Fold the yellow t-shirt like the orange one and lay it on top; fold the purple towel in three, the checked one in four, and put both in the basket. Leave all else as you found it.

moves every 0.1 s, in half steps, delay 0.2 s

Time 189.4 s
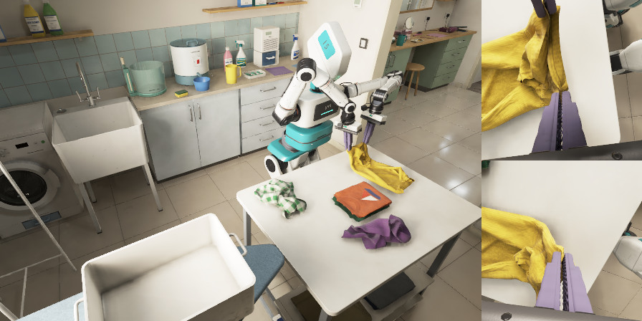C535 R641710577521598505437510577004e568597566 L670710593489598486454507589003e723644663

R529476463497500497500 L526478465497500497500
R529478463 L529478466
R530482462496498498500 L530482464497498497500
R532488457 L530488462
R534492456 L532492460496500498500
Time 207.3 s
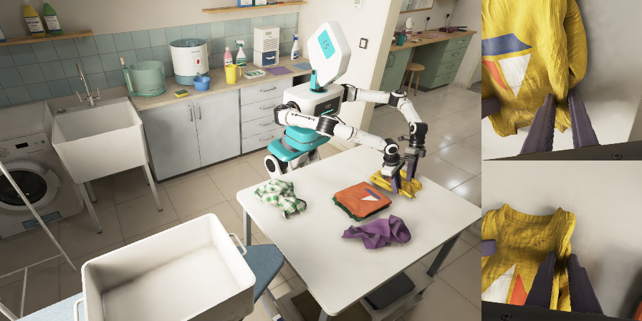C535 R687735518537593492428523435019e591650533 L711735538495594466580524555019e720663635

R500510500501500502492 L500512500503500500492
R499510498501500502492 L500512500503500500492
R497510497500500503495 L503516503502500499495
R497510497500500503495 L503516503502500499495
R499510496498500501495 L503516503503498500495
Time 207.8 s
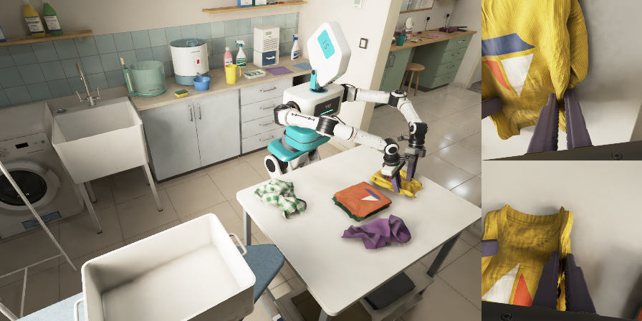C535 R688735519538592493428524435009e591650533 L711735537495594466580524555010e719663634

hold
R497512497
R497512497500500503500 L503516503503500497500
hold
hold
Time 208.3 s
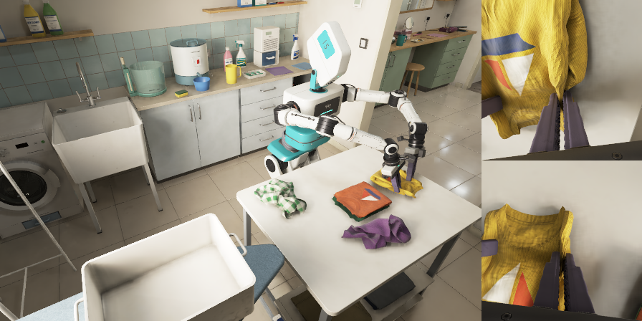C535 R688735519538592493428524434007e591650533 L710734537495594465579525556006e719663635

hold
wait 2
R494496499 L501502507
R491480505 L499486511
R491468508 L495474512
R491462508 L493464511
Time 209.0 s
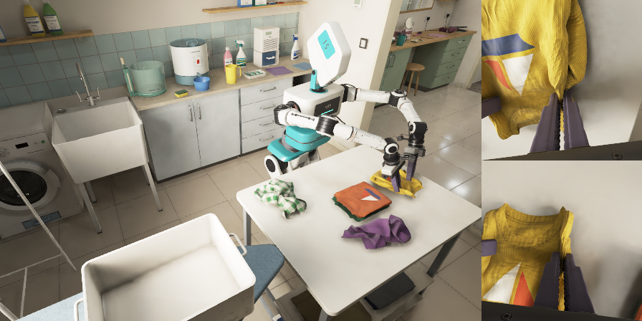C535 R687734519537593493428524434007e591650533 L710733538496594466580524556006e720663635

R494462508 L492462509500500500490
R494464508 L494462508
R492462509 L494462508e499474506
R491462508 L492462509
R492464509 L492464509
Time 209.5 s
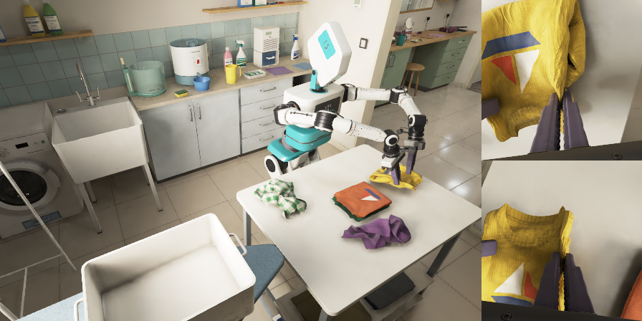C535 R685724521537593493428523434007e588643533 L709724540496594466580524556005e720659638

R494466508 L495466509
R497480505 L497478505
R498494501
hold
hold
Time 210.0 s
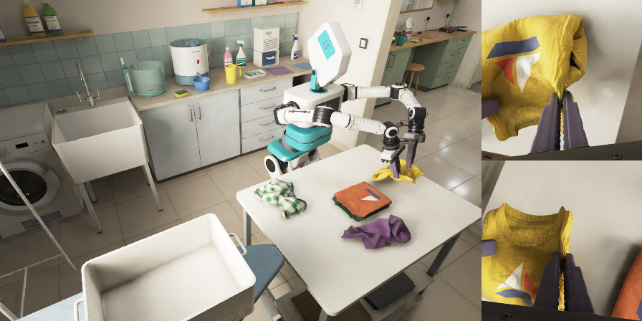C535 R683716523537593493428523434007e585638533 L707716542496594466580523556005e720654640

hold
hold
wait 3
R494482508499500498500 L495482507499502498500
R487466516497502497500 L490466513498502494500
R485456520498502494500 L488456517496502493500
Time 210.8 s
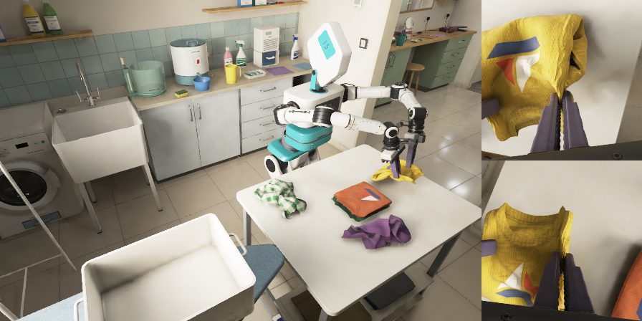C535 R683716523537593493428523434007e585638533 L707716542496594466580523556005e720654639

R485460520498502494500 L487458516496502495500
R484460518496502495500 L489460515496502495500
R484460518496502495500 L490460516498502494500
R485460520498502494500e476464512 L489458515498502494500
R486460517498502494500e479466512 L489458515496502495500
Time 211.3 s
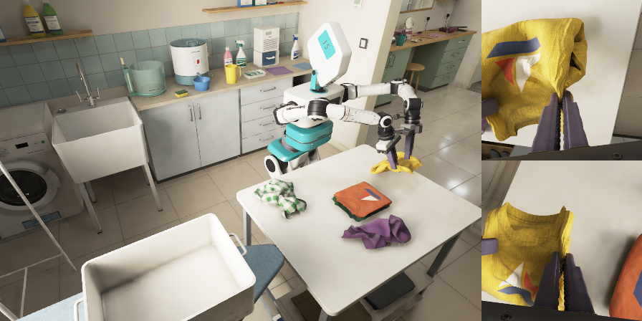C535 R680706528541591489428525435007e578630534 L704706546500593463582521553005e721649644

R487456513496504495500 L491458511495504494500
R488454510496506495500 L491456502494506492500
R487454506496506495500 L492456499494508492500
R487456506495506494500 L492454499494508492500
R487454506495506494500 L493454501496506493500
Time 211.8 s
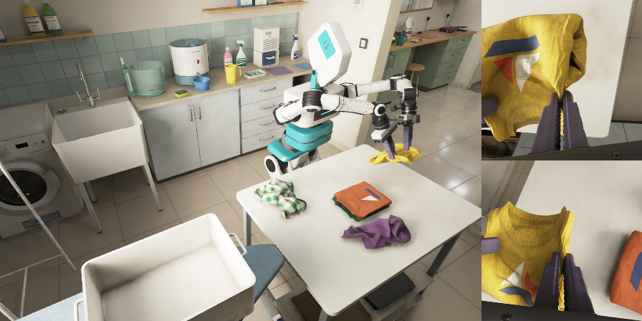C535 R676693532545588484427526437007e572621538 L701693549505591458585518549005e721644648

R488458507498506494500 L492456499496506493500
R493474504499504496500 L494474499496504495500
hold
R500500500
L500500500
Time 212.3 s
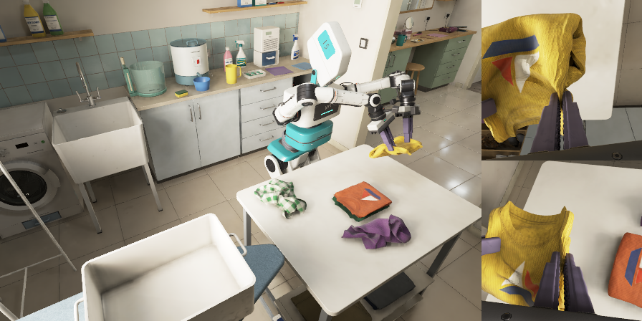C535 R673684534549585479426528439007e566615540 L699683549508588454588515544005e720640649

hold
L500500500
hold
hold
hold
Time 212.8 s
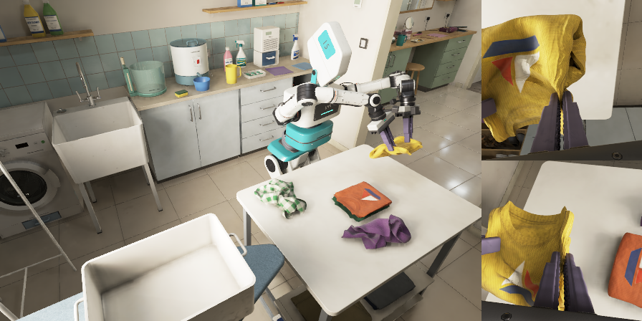C535 R673684534549585479426528439007e566615541 L699683549507588454588516544005e720640649

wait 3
B500500498
B500500490
B500500474
R499500498500502500500 L499500498 B500500457
R497500497 L497500497 B500500444
R496500498 B500500436
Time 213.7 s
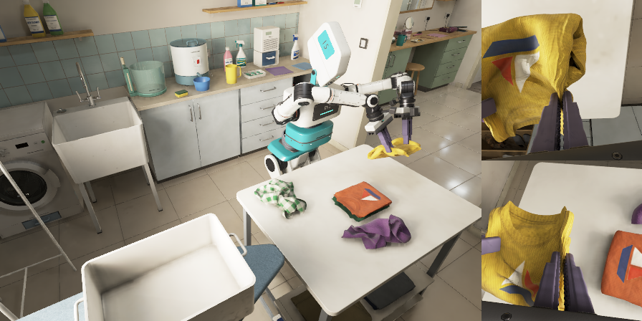C535 R669684531548585477424528442007e562615541 L696684545506588454590516541005e720640644

B500500433
B500500435
L500498500 B500500443
B500500455
B500500470
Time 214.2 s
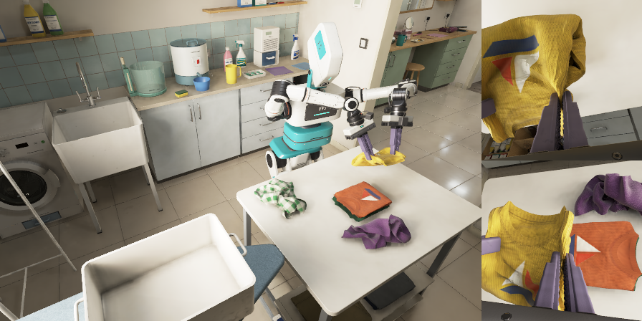C535 R638684515541585466411528464007e540615551 L668684522494589454597515517005e717640614

R503500500 L501500502 B500500486
L504500502
L504500502
hold
hold
